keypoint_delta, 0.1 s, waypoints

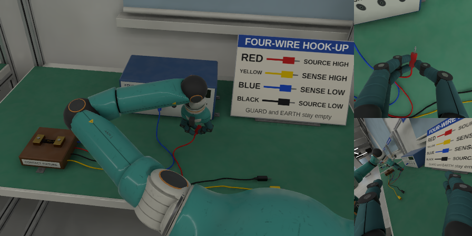R 532 589 694, -79 9 61, 60 37 71, 126, tips 0 -75 146, 12 74 147, -12 74 147. L 81 690 846, 11 92 39, 94 4 -35, 5, tips 0 11 145, 12 -12 147, -12 -12 146. Base. Camera 768, 1 60 80, 100 -2 0

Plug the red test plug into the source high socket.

R500500500 L477498539478512471486514460t500478488i500519491m500516492 B500500500
